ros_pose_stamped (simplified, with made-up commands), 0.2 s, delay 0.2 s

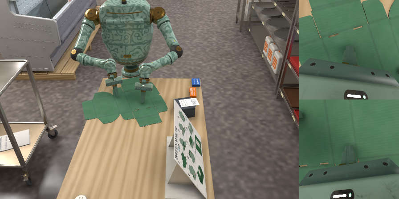R 509 -43 19, 43 19 -89, 41 -91 0, 0. L 584 141 18, 50 -9 -86, -19 -98 0, 0. Base. Camera 2179 316 1176, -81 -7 -58, -5 100 -4
right_pose: {position: {x: 0.5092, y: -0.0432, z: 0.0190}, orientation: {x: -0.950, y: -0.202, z: -0.235, w: 0.049}}
right_gripper: {position: 0.0000}
left_pose: {position: {x: 0.5837, y: 0.1411, z: 0.0184}, orientation: {x: 0.960, y: -0.092, z: 0.264, w: 0.023}}
left_gripper: {position: 0.0000}
base: {forward: 0.0000, left: 0.0000, turn_left: 0.000}

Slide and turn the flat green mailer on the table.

right_pose: {position: {x: 0.5050, y: -0.0615, z: 0.0148}, orientation: {x: -0.954, y: -0.188, z: -0.230, w: 0.044}}
left_pose: {position: {x: 0.5647, y: 0.1273, z: 0.0111}, orientation: {x: 0.962, y: -0.108, z: 0.250, w: 0.022}}
base: {forward: 0.0001, left: 0.0000, turn_left: 0.000}
